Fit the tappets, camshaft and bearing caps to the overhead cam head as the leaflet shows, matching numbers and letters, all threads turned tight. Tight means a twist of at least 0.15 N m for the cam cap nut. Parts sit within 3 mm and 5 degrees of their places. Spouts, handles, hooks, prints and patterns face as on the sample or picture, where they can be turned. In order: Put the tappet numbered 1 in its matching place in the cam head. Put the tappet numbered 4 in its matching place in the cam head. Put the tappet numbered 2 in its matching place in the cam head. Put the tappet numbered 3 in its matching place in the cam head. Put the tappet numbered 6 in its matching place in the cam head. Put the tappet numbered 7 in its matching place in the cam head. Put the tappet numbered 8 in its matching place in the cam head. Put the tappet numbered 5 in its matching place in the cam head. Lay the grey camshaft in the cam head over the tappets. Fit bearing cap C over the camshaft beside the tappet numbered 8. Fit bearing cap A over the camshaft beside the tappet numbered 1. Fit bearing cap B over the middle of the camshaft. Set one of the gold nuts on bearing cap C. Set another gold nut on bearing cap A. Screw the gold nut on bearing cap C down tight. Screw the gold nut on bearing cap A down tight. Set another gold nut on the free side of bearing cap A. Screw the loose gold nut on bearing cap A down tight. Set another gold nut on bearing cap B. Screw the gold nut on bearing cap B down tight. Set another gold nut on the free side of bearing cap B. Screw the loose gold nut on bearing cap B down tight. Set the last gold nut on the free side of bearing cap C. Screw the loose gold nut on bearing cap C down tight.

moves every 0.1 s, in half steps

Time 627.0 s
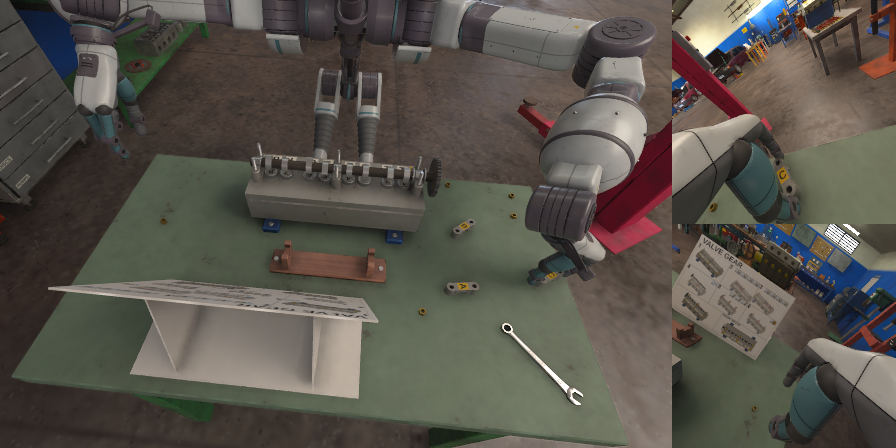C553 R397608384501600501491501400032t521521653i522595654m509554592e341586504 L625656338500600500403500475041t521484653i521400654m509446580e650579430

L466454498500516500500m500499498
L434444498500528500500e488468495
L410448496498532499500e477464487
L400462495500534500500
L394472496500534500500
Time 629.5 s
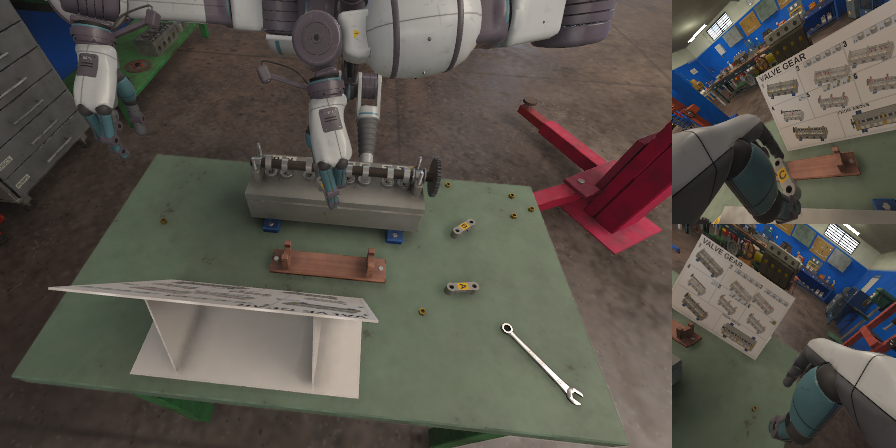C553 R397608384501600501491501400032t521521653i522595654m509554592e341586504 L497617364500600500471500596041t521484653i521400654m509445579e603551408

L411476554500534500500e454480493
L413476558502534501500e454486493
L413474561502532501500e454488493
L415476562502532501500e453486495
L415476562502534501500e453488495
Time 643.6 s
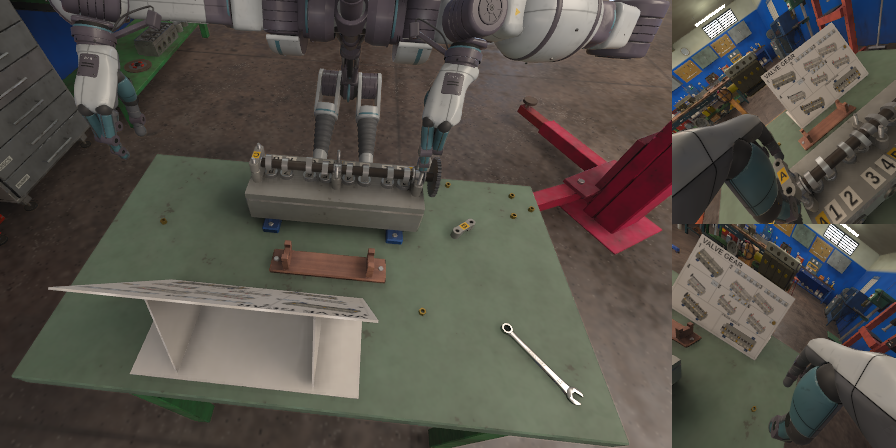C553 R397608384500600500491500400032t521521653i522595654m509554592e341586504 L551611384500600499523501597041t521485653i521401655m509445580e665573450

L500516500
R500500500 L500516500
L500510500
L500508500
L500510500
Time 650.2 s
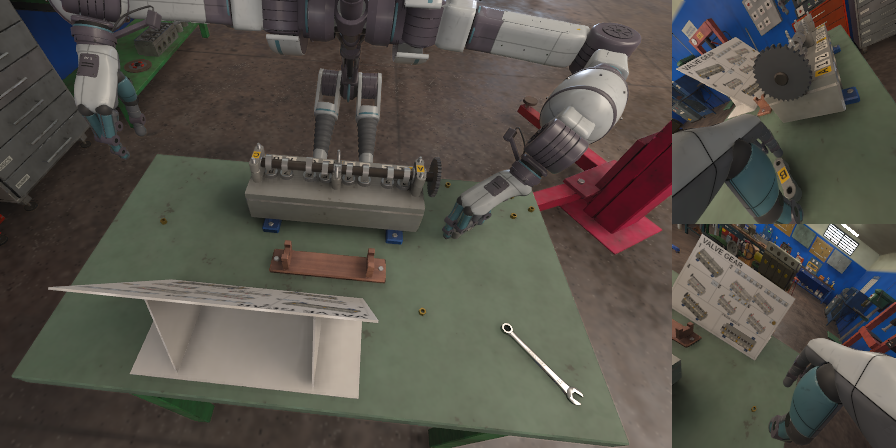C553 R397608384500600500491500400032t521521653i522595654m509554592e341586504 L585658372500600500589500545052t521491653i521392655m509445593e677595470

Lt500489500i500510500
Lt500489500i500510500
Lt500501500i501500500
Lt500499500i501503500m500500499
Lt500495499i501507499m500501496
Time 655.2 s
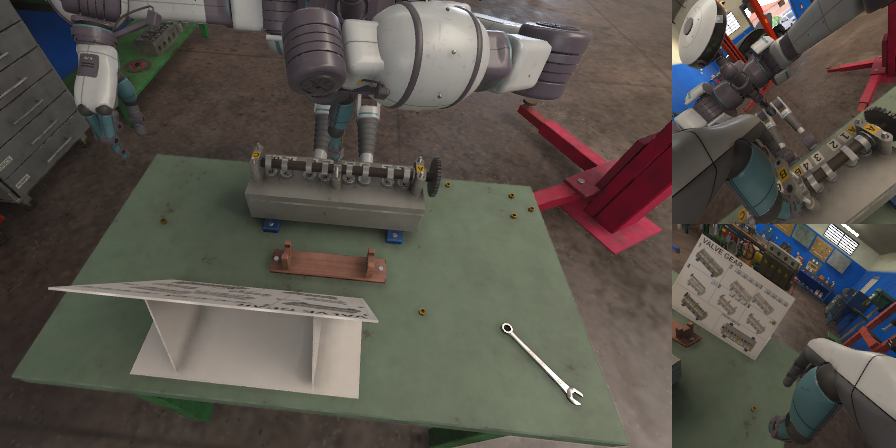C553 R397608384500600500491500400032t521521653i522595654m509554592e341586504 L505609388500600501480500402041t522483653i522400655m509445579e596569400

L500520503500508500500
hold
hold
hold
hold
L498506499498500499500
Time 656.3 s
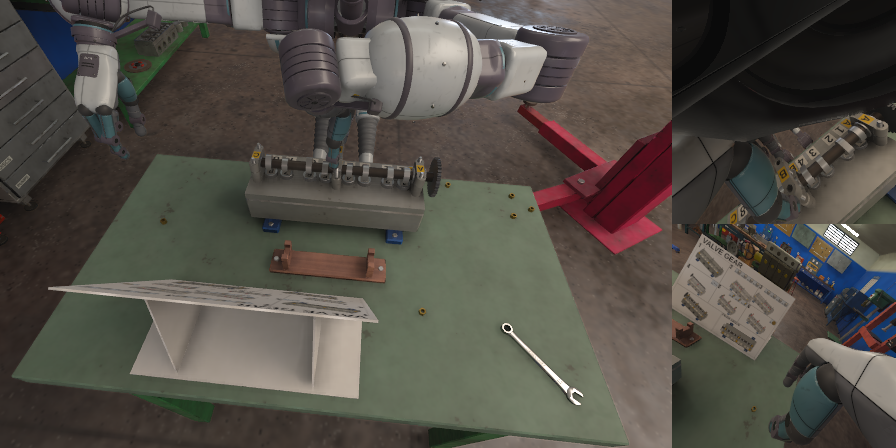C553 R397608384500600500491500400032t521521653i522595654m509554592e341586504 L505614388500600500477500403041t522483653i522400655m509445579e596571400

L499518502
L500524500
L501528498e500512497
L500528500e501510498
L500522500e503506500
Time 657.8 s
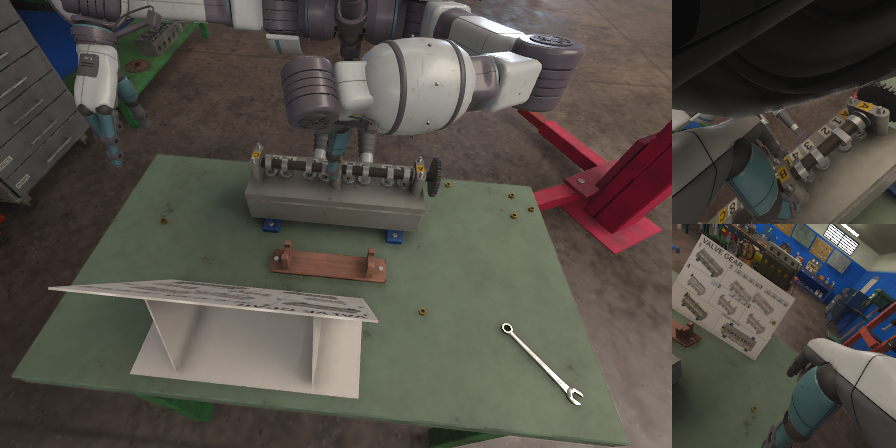C553 R397608384500600500491500400075t521493654i521623655m509554592e341586504 L505623388500600500477500403041t522483653i522400655m509445579e596575399

hold
hold
hold
hold
R500508497t501502501i500492502 Lt501493500i500508500m500499499
R499520494t501505502i500489502 Lt500498500i500503500m500500499
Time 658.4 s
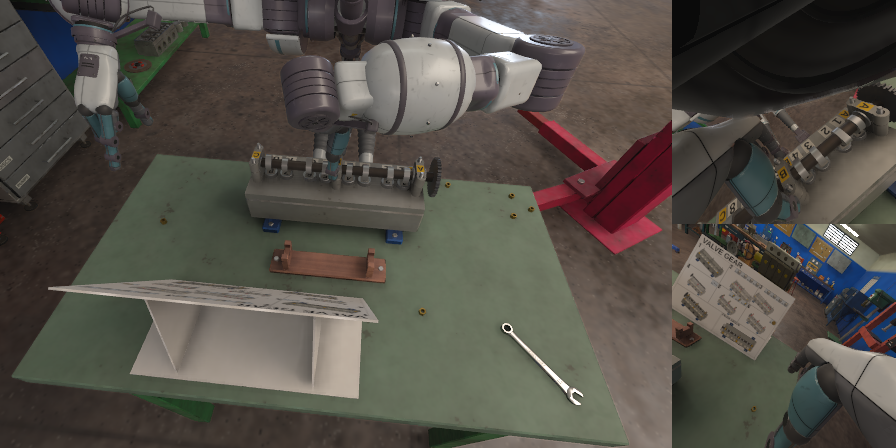C553 R397608384500600500491500400084t521486652i522627653m509554592e341586504 L505623388500600500477500403041t522483653i521399655m509445579e596575399

R498532490t500508501i500487501 Lt500501500i501500500m500501500
R497540487t500510501i500489500 Li501499500m500501501
R497544485t500510500i500490500 Lt500501500i500499500
R499544486t500510500i500490500 L500498500i500499500
R499544486t500511500i500489494 L500488500t500503500i500497500
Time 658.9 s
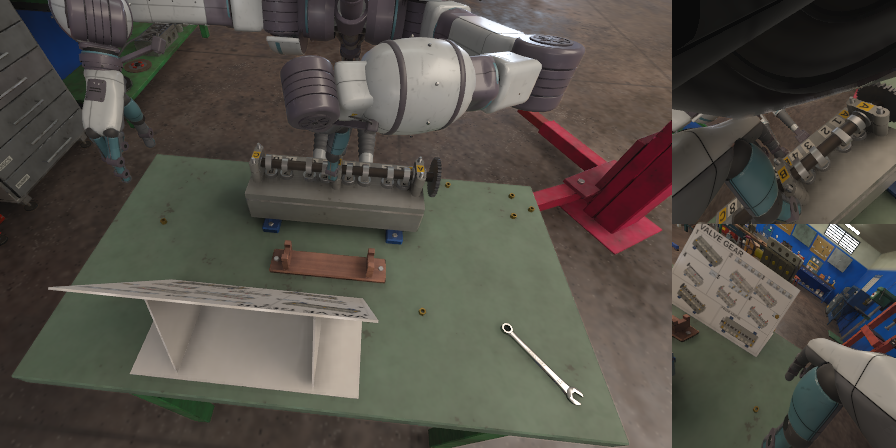C553 R397619380500600500491500400059t522501653i522608655m509554592e341588503 L505623388500600500477500403044t522486653i522397655m509445580e596575399

R499544486t500511500i501489488 L503474500t500507500i500494500m500500504
R499542486t500510497i502490484 L511450499t500510500i500491500m500500507
R497542487t501510490i503492487 L523434498t500511500i500490500m500501509e514464511
R497542487t502510484i502491492e501504496 L528442497t500511500i500489500m500500507e522452518
R497544487t502509483i502491497 L530462499t500509500i500492500m500500506e520446519
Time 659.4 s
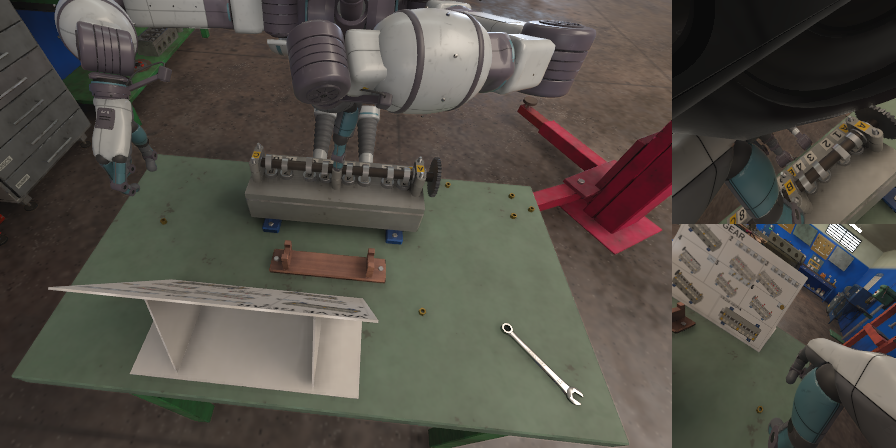C553 R396630377500600500491500400033t523519644i525590636m509554592e341590502 L509611388500600500477500403063t522498653i522385655m509446589e599568401

R499542486t501509489i501494499 L518480500e513466513
R500546487t500509495i501495500 Le506490505
R497546487t500510499i500496500
R497544487
R499544492t500503500
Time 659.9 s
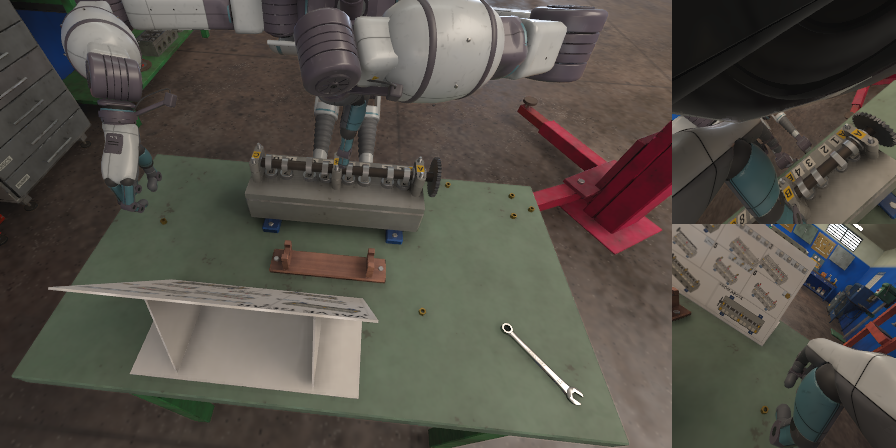C553 R396642373500600500491500400015t524533634i526581635m509554592e342592500 L511608388500600500477500403071t522504653i522380655m509446592e600563403

R499538494t500501500
R500530497t500501499
R500520500t500500499i500498499
Rt500504498i501494498m500500498
Rt500501500i500499500m499501501 Lm499500501
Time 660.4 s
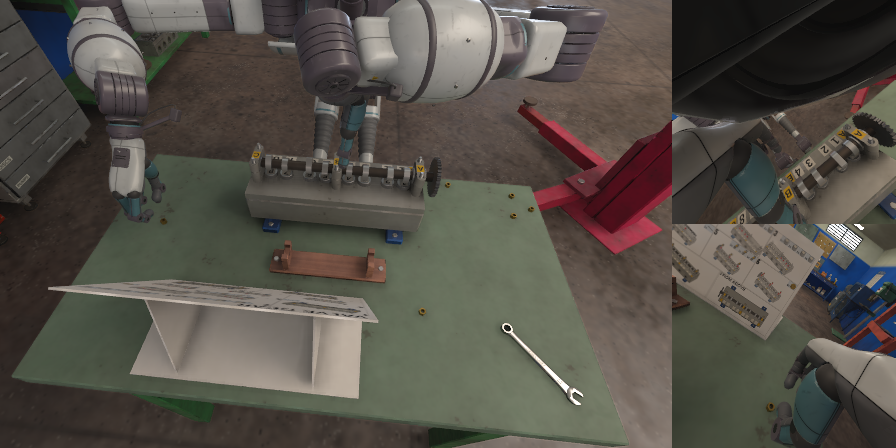C553 R396649372500600500491500400011t524535633i526579634m509554592e342593499 L511608388500600500477500403071t522504653i522380655m509446592e600563403

Rt500504499i500497499m500500499
Rt500500501i499503501m500500502
Rm500500501
hold
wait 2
Lt500502500i500497499
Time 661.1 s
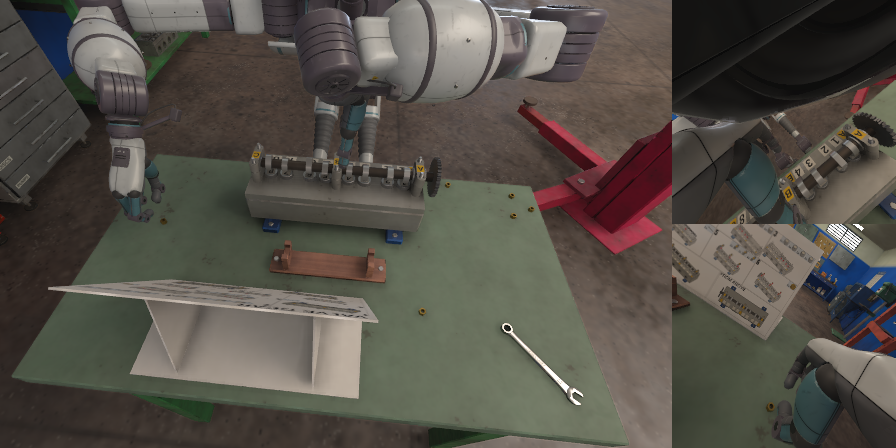C553 R396649372500600500491500400010t524536633i526580635m509554593e342593499 L511608388500600500477500403071t522504653i522380655m508446593e600563403

Lt500506500i500494499
Lt500508499i500492498
Lt500507499i500493499
hold
hold
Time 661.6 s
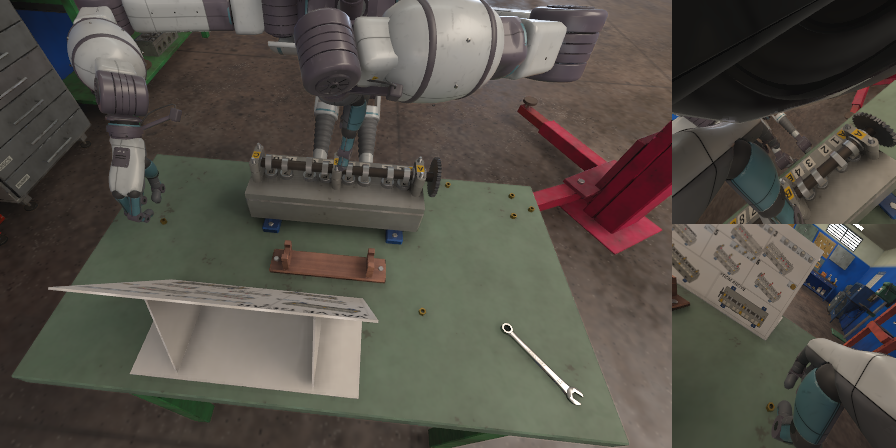C553 R396649372500600500491500400010t524536633i526580635m509554593e342593499 L511608388500600500477500403085t522514652i522371653m508446593e600563403

hold
hold
R498508499500494500500
R500518497500488500500
R500528497500480500500
R501534498500474500500
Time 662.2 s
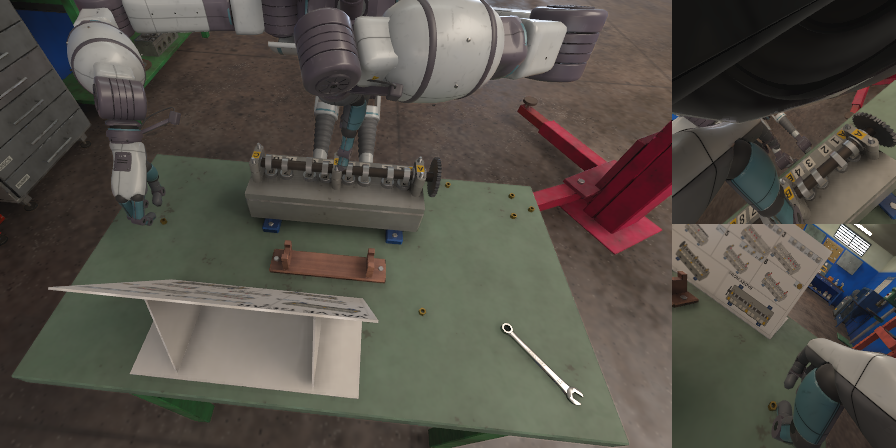C553 R396652372500600500500500400010t524536633i526580635m509554593e342594499 L511608388500600500477500403085t522514652i522371653m508446593e600563403

R500538500500470497500
R500536500500472497500
R500532500500480500500
R500530500500488500500
R500522500
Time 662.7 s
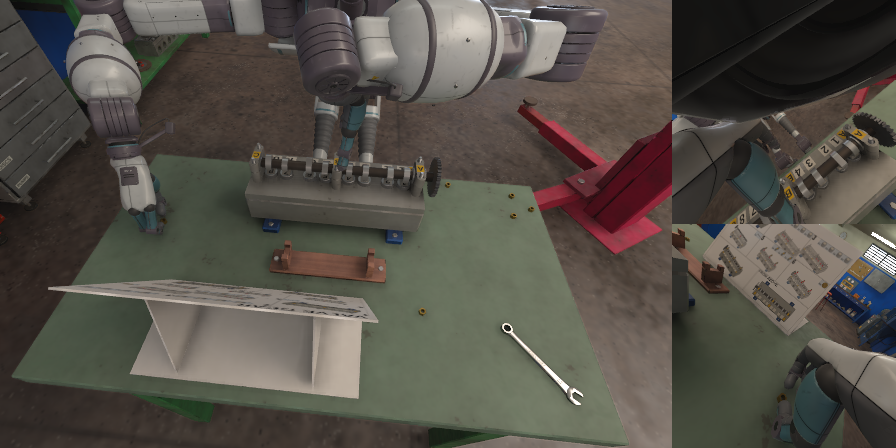C553 R396661372500600500521500402010t524536633i526580635m509554593e342596500 L511608388500600500477500403085t522514652i522371653m508446593e600563403

R500516500
hold
R500504500i500501501
hold
hold
Rt500504500i500498501 L512502507502492501500t500494501i500504501
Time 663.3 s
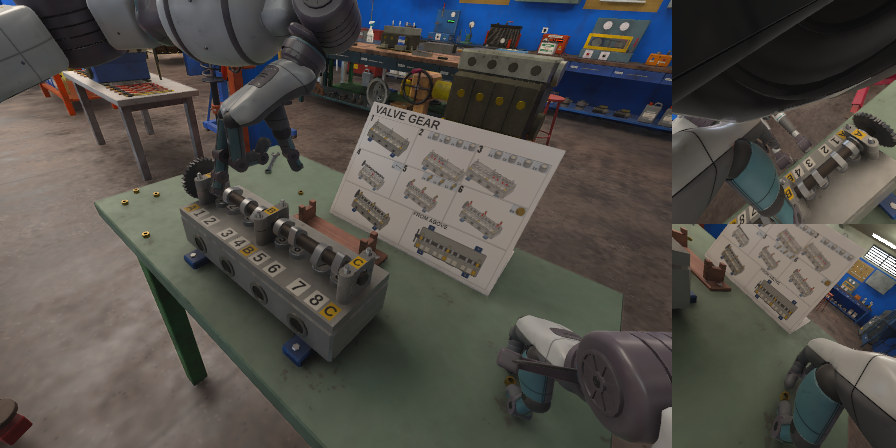C535 R571611309499600500540500592010t524536633i526580634m508554593e540545173 L468556363500600500576500566085t522514652i522371653m508446593e387512403

Rt500505500i500496501 L470504500498484500500t500490502i500507502
L450506501500474500500t500488501i500509501e433498518
Rt500503500i500496501e500494502 L438506500500466500500t500489501i500508500e415496518
Ri500496501 L432506500500464500500i500506498
Rt500502500i500496501 L432506504498464500500
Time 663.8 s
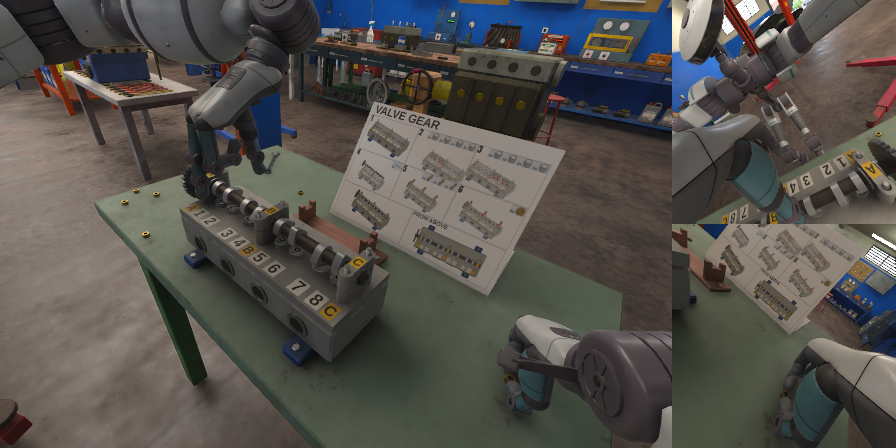C535 R571611309499600501540500592002t524541633i527574635m508554593e540544173 L455558363500600501557499582061t522498655i522387656m508446593e369512408

Rt500503500i501496500 L431510508498462500500t500499498i500504499e397510513
Rt500500499i500499500 L431512510498462500500t500495499i500506500e395506507
R500500498t500502498i500499499m500500498 L431512512498464500500t500492500i500509497
R498492498t500504497i500497498m500499496 L433512514498464500500t500491498i500510490
R496476500500496500500t501504498 L435514518500462502500t500490493i501510486
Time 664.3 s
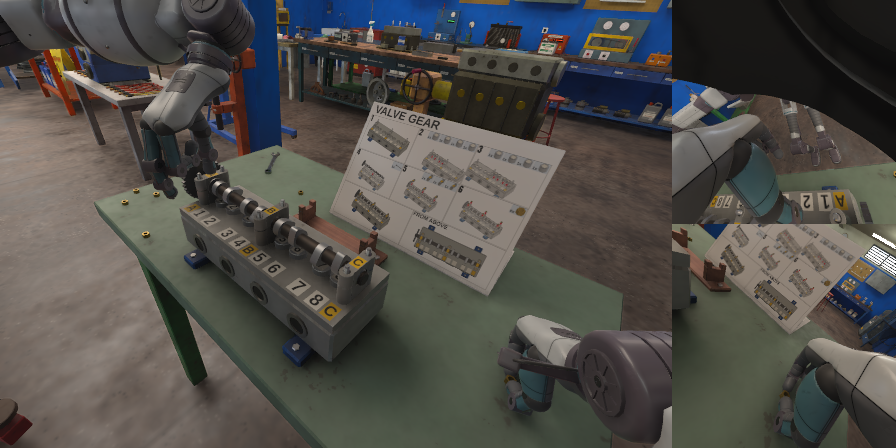C535 R571611309499600500540500592000t524542632i527572635m509554591e540544173 L437561365500600500526500597048t522490653i522399651m508446593e341516410

R490460499500490500500t501505499i501495499m500500496 L437516520500462502500t502489486i503509485e398516489
R466442496500482500500m500500496 L436516522498464500500t502490482i502509490e395516483
R440430492500476500500m500500496 L436518524498464500500t502492487i502509495
R422430493500472500500t501505498i501495497m500500496 L438522526500464500500t500492493i501510499
R414436498500470502500m500500496 L442524528500464500500t500491498i501505500
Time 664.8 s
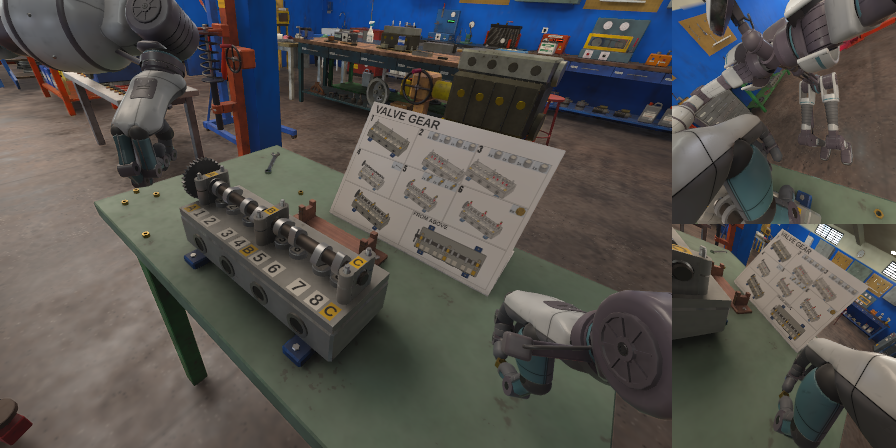C535 R560596307500600501523499597000t524543633i527571635m509554585e538542169 L420566371500600500492500600024t524475634i525414635m508446593e313522405

R412444502498470502500m500500496 L446526531500464500500t500492499i501505500
R411446506498470502500e502484506 L448530533500464500500t500494500e408528464
R411444512500470502500m500501497e507480514 L450534533500462500500t500499500
R411442518500472502500 L450536533500462500500t500499500
R412444524500472502500 L454542531500464500500t500498500
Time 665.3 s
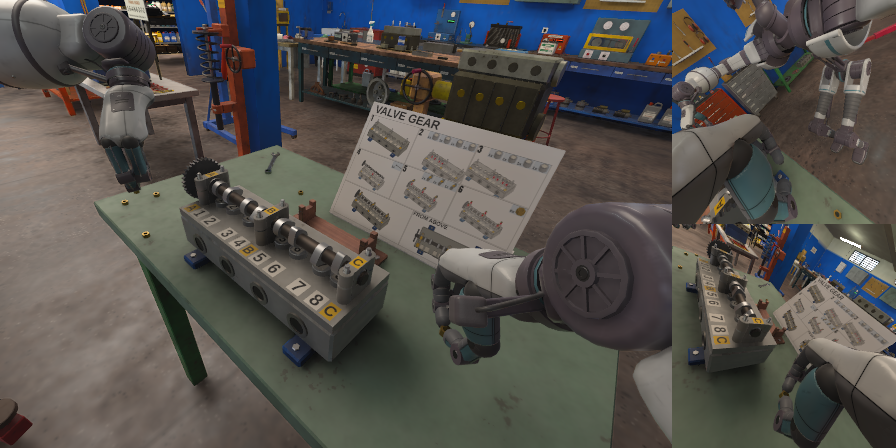C535 R536581310500600501496499600000t525543633i527571635m509555580e539539171 L406575379500600500458500591014t524467633i526419635m508446593e290531396

R414444530498470502500m500501499 L460548531500464500500t500500499i500502499m500500499
R417444537498470502500 L468554528500464500500t500498499i500504499m501500497
R419444539500470502500e522470566 L472558524500464500500t500501500i499500500m501500500
R421446545500470502500e524468568 L479560517502464500500t500498500i500501500m501500500
R425454545500472502500e521468574 L485562511502464500500i500498501m500500502
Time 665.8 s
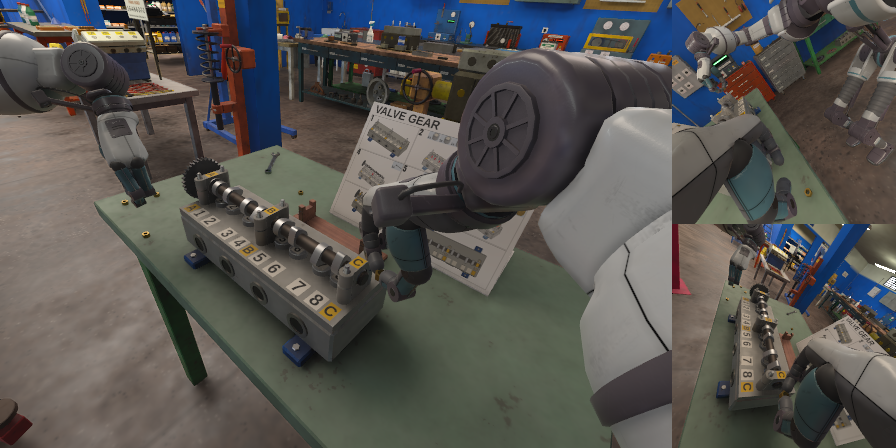C535 R514566319500600500469500595000t525543633i527571635m509556579e545532186 L398589386499600499430500572012t524465633i526421635m509446592e274539385

R445482537500478502500e516484557 L494554506500474498500t500499500
R470508522500488502500 L498540504500486498500
R489514507500494502500 L500520500
hold
hold
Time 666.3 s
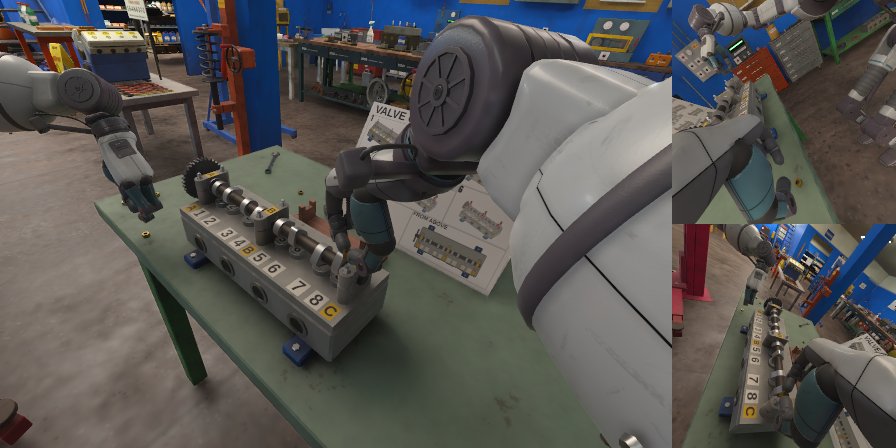C535 R506565324500600500459500591000t525543633i527571635m509556579e547530195 L397598387500600499421500562011t524464633i526420636m509446593e270542382

hold
hold
hold
hold
R500508500 L498506500500492500500
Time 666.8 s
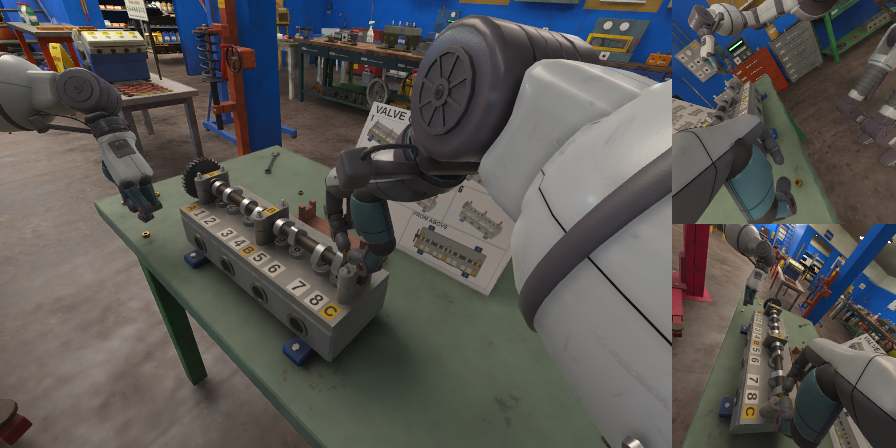C535 R506565324500600500459500591000t525543633i527571635m509556579e547530195 L397598387500600500421500562011t524464633i526420636m509446593e270542382

R502516500 L498512502500482500500
R502516500 L496518502500472500500
R500512500 L498522500500466500500
R498508500 L498524500502464500500
R500506500 L498524500502462500500
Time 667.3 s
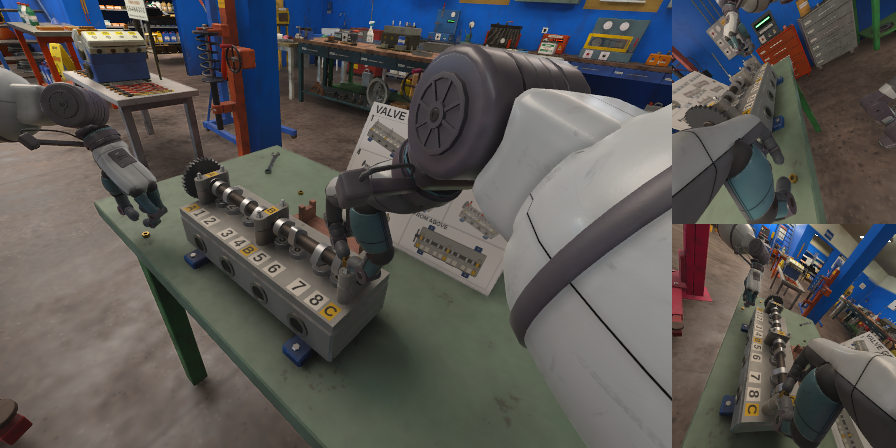C535 R506568324499600500459500591000t525543633i527571635m509556579e547532194 L396604387499600500407499537011t524464633i526420636m509446593e265544377

R500506500 L498526500500462500500
R500506500 L500526500500464500500
R500504500 L500528500502470500500
R502504500 L500528500502478498500
L500524500500488498500
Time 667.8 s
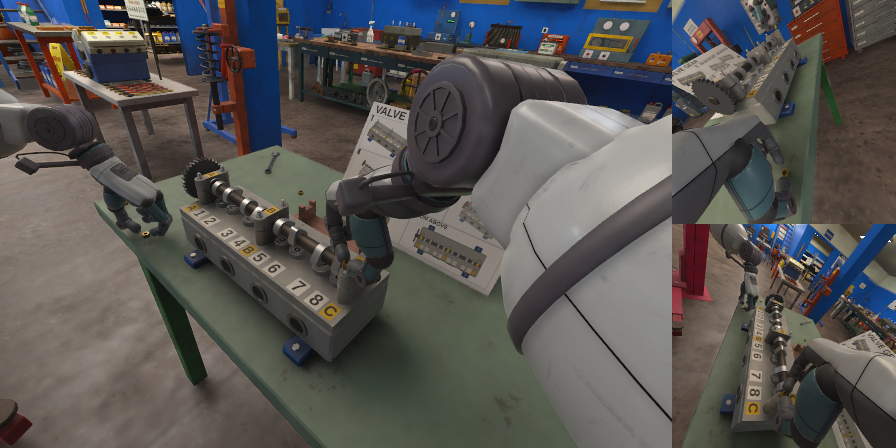C535 R506570324499600500459500591000t525543633i527571635m509556579e547532194 L396611387499600500401499510011t524464633i526420636m509446593e261546372

L500518500500496500500
L500510500
R500500500
hold
hold
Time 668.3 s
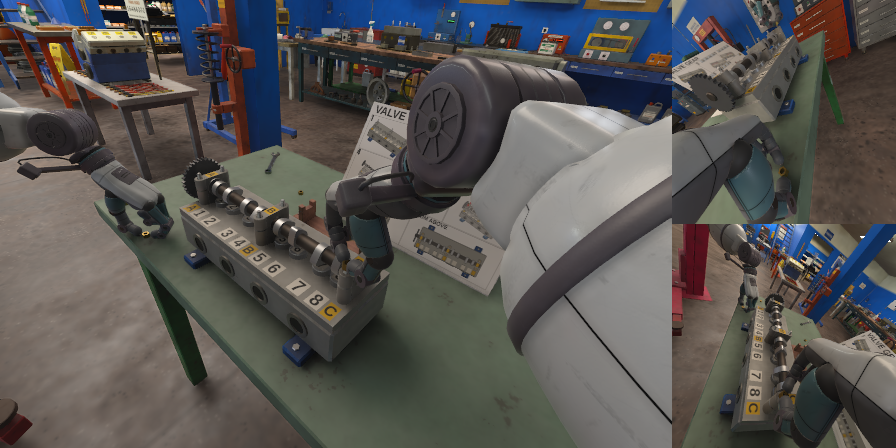C535 R506570324500600500459500591000t525543633i527571635m509556579e547532194 L396612387499600500400499509011t524464633i526420635m509446593e261546372

R500502500t500503499i500497499 Li499499500
Rt500501500i500499500
R500502500t500499500i500501500 Li499498501
R502502500
R510504505t500499500i500501500
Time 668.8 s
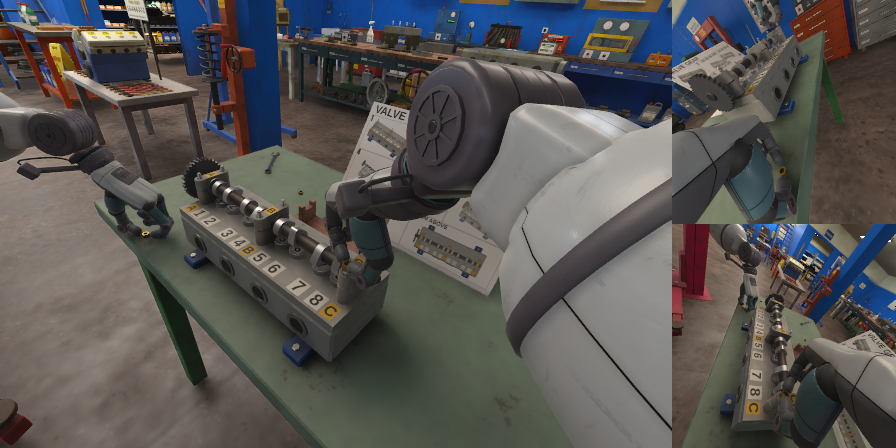C535 R506570324500600500459500591002t525542633i527573635m509556579e547532194 L396612387499600500400499509011t524464633i526420635m509446593e261546372

R516506507t500499500i500501500
R514504507
Ri500501500m500500501
Ri500501500m500499507 Li499498502
Rm500500507
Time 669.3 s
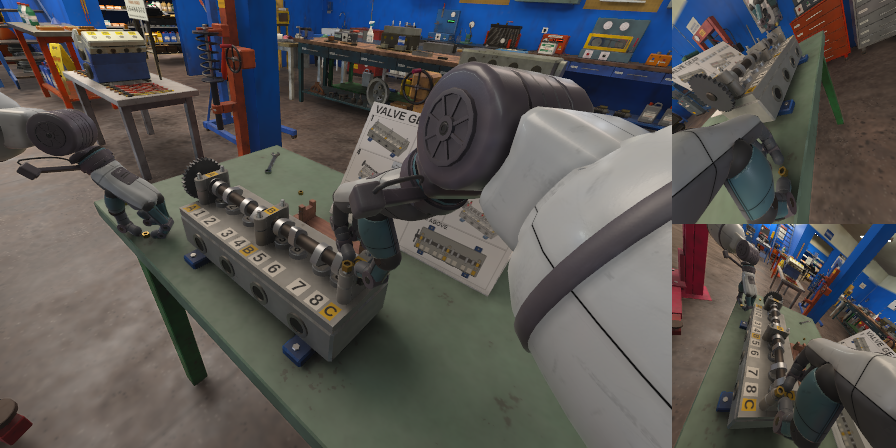C535 R509571325499600500459500591003t525541633i527574635m509555583e547533195 L396612387499600500400499509011t524464633i526420635m509446593e261546372

Rm500500507
Rm500500507
Rm500499506
Rm500499505
R500500502 Lt500499500i500501501
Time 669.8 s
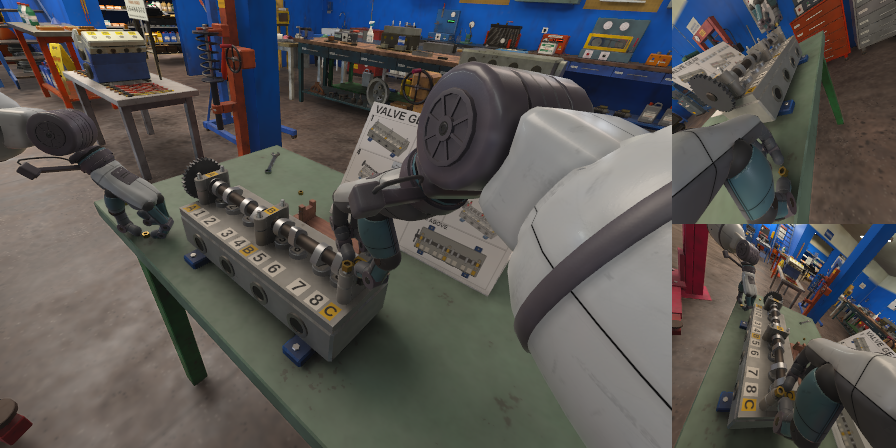C535 R509571325500600500459500591003t524541633i527575635m509554592e547533195 L396612387499600500400500509011t524464633i526420635m509446593e261546372

R495500508m500500501 Lt500495500i500504500
R489500511500502498500 L500502500i501505500
R476500502 Li501505500
R465500488500500500500 L498502500t500498500i500504500
R476500474i499501500e493498478 Lt500498500i500504500
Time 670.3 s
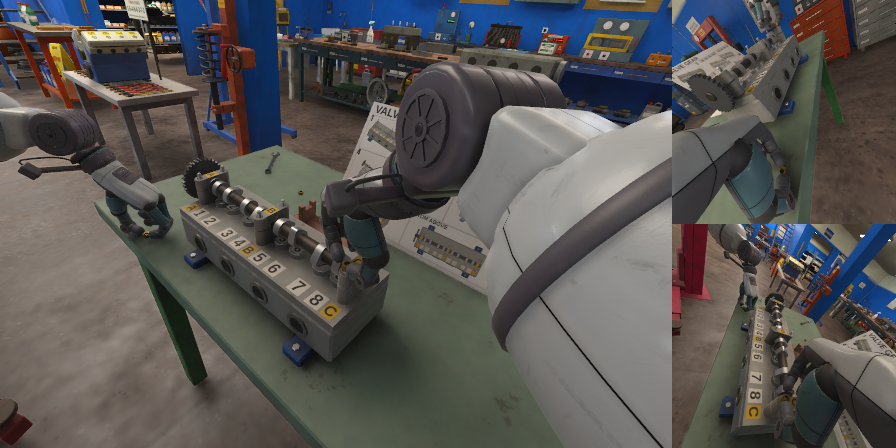C535 R504571325500600500459500591007t522537634i527575635m509554593e548532196 L396612387499600500400499509002t524459633i527426635m509446593e261546372

R496500472t503505499e492500469 Lt500498500i500504501
R523500489e495502484 Lt500502500i500499501
R537502510e500498504 Lt500499499i500500499m500500499
R524502528e507498522 L502498502t501497498i501502498m500500496
R500502528e508498529 L502492502t501494498i501506498
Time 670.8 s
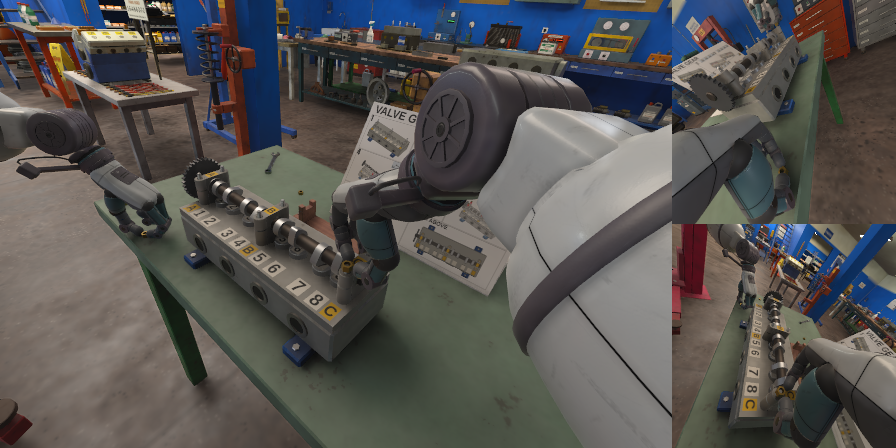C535 R508571326500600500459500591003t524542633i526576636m509554593e547532194 L396612387499600500400499509001t524458632i527428634m509446591e260546372

R473500510t500499500e503494516 L502480500500494500500m500500496e496502494
R463498488i500499500 L500466500502488500500m500500496e495506492
R474500472t502503500 L502450504502478500500t500495498m500500496
R496498472t504505499 L507436511500468500500m500500496
R523500489 L513434517500464500500i501505498m500500496
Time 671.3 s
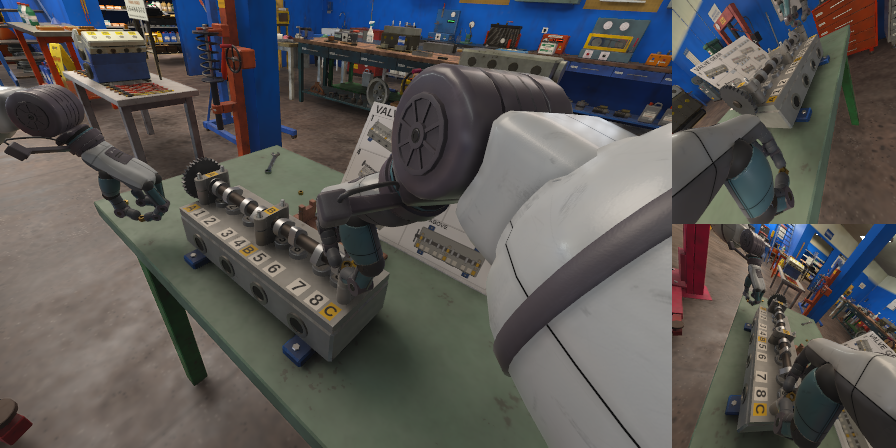C535 R504570322500600500459500591003t524541633i526576636m509554593e547532192 L397600389499600500400499490000t524457632i527429635m509446584e260546371

R537502510t501501500 L519436521500464500500m500500496
R526502526 L524440526500464500500
R502502528t500499500 L530442528500464500500m500499497
R473500510 L532444528500464500500
R463500490 L534446528502464500500
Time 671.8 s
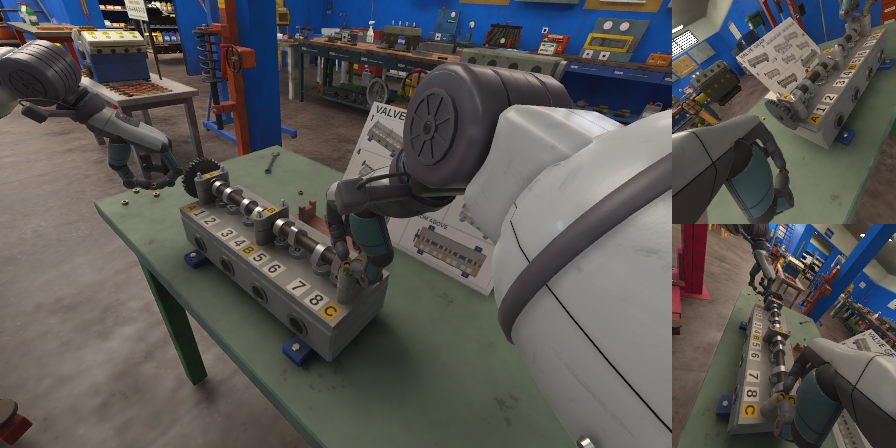C535 R506571326500600500459500591007t521538634i526575636m509554593e548532196 L404584396499600499409499458000t524457632i527429635m509445580e266542378

R476500474t502503499 L538448527502464500500
R498500472t504505499 L542452525502464500500
R525500490 L547454521502464500500e561458546
R537500512e500496502 L553458518500464500500
R524500526 L557458512502462500500
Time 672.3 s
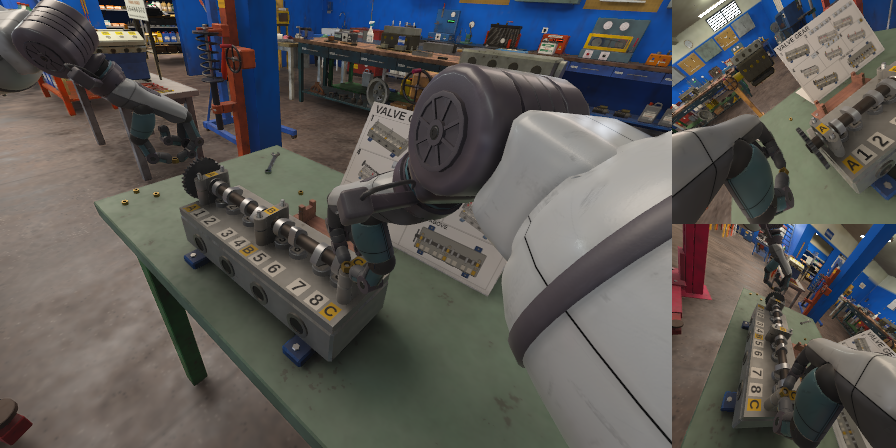C535 R508571324500600500459500591003t525542633i526576636m509554593e547533193 L416571402500600499429499430000t524457632i527429635m509445580e281533390

R502502528 L560462504502464500500
R473502510 L558460496502464500500
R463498490t499500500 L557460488500464500500
R474498472t502502499 L557464480502464500500e604462541
R496500472t504505499 L556472476502464500500e610470537
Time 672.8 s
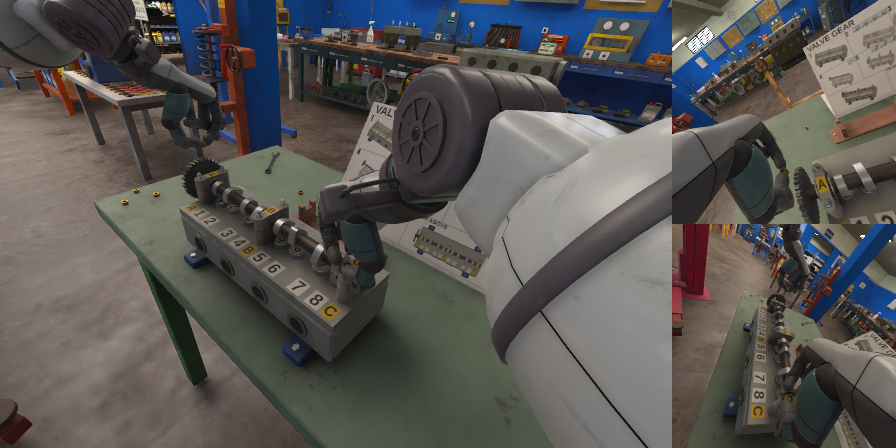C535 R504571323500600500459500591005t523540634i526575636m509554593e547532194 L432561400500600500456500410000t524457632i527429635m509445580e306520402

R523500489t503504499 L554490471500464502500
R537502510t501501500 L550508471500464502500
R524502526 L535526480500472502500
R500502528 L517534491500482500500
R471498510e501486516 L502524498
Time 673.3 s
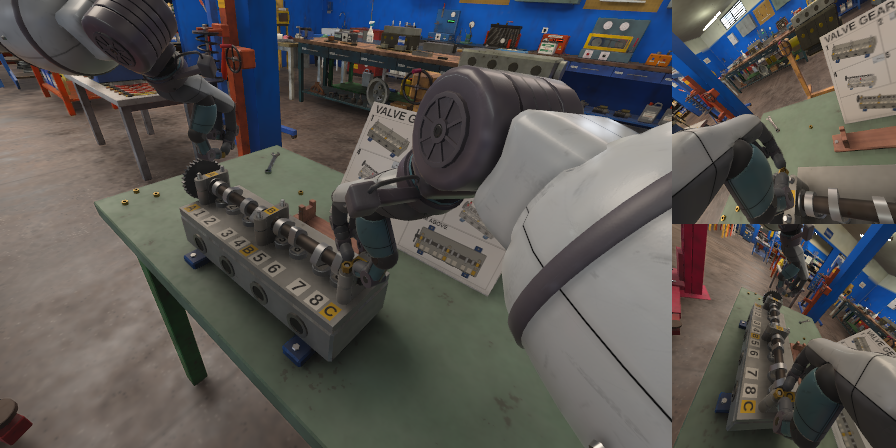C535 R508571327500600500459500591004t524541634i526575636m509554593e548533196 L441565395500600499480499402000t524457632i527429635m509445580e327516408

R461498489e498492494
R474498474t502502499e493498480
R496500470t504505498
R523500489t502504499
R537500512t500501500
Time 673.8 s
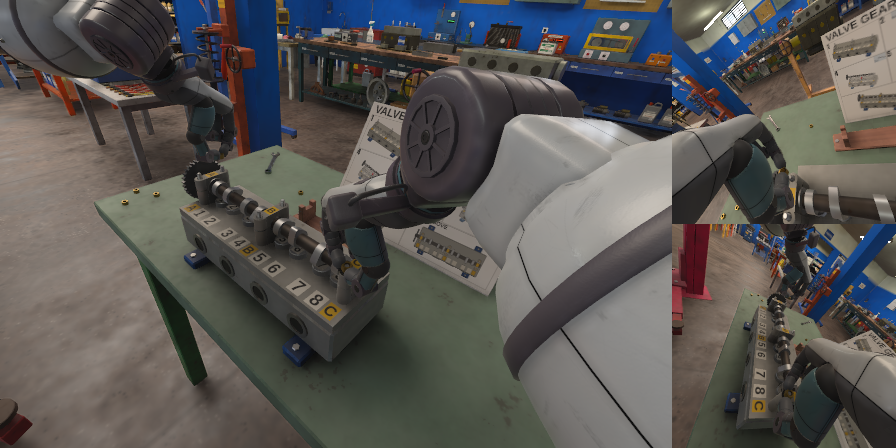C535 R506571323500600500459500591003t524542633i526577636m509554593e547532192 L441565395500600500480500402000t524457632i527429635m509445580e327517408

R524502528
R502502528
R475500508 Lt502495499i501505497m500499499
R463498488
R474498474
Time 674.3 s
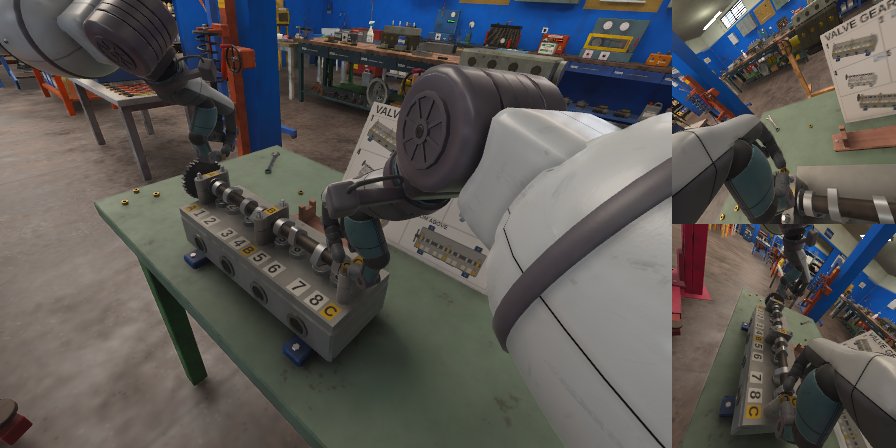C535 R504571325500600500459500591007t521537634i526575636m509554593e548532195 L441566395500600500480500402001t525457633i528429635m509444579e328517408

R496500472t505504499
R523500489t503504499
R537502510t501501500e500496502
R529502520
R509502517i500498499
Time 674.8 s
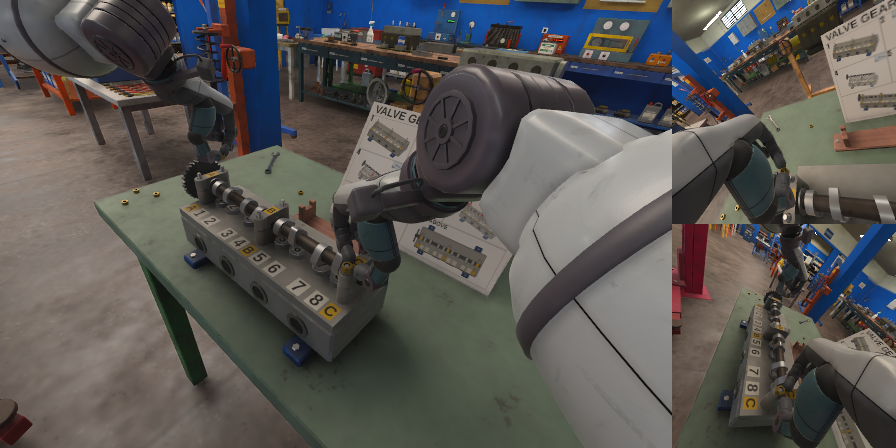C535 R509571325500600500459500591003t525542634i526576636m509554593e547532193 L441566395500600500480500402001t525457633i528429635m509444579e327516408

hold
hold
hold
R500500502
hold
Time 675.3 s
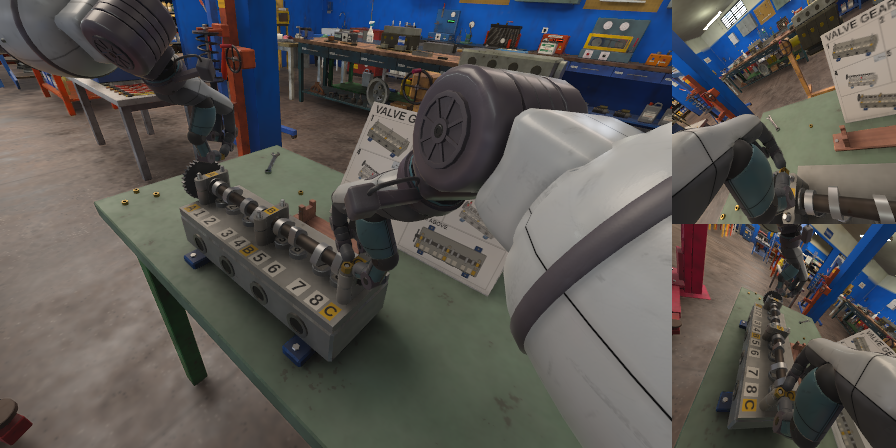C535 R508571325500600500459500591003t525542634i526575635m509554593e547532195 L441565395500600500480500402001t525457633i528429635m509444579e327516408

R497500508 L500508498
R491500509 L498514496502500502500
R476500500 L498516498
R465500486t500500499 L500512500
R476500474t502502499 L500508500
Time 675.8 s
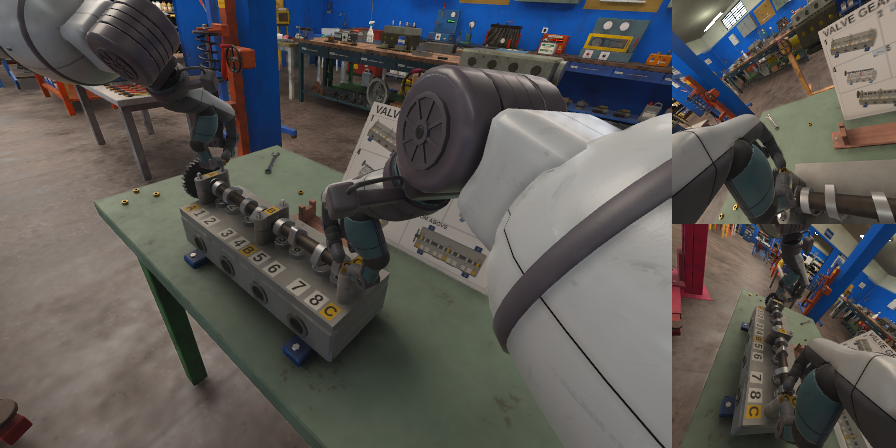C535 R504571325500600500459500591007t521537634i526575635m509554593e548532195 L441569394499600500480500402001t525457633i528429635m509444579e328517408

R496500472t504505498 L498504500
R523500489t502504499 L498504500
R537500510t501501500 L500506500
R531502520 L502508502
R511502517t500499500
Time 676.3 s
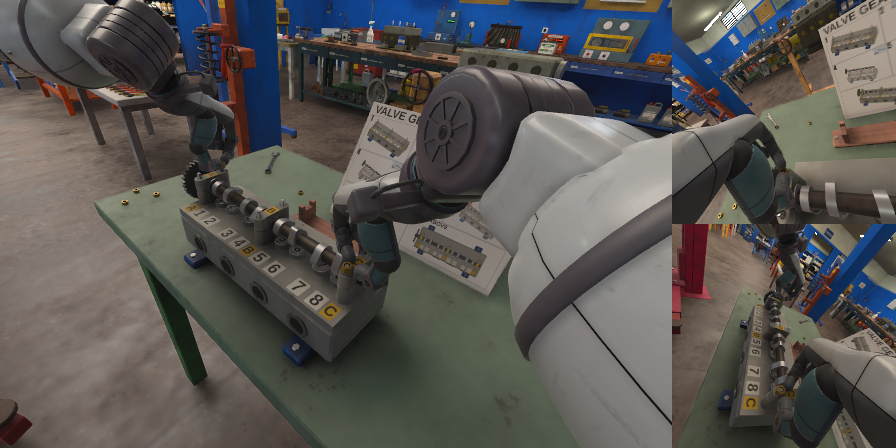C535 R509571325500600500459500591003t525542633i526576635m509554593e547533194 L441570394499600500480500402001t525457633i528429635m509444579e328518408

R497500510 L500502500
hold
hold
hold
R498500506e500492506 L502502498t500497499i500504498
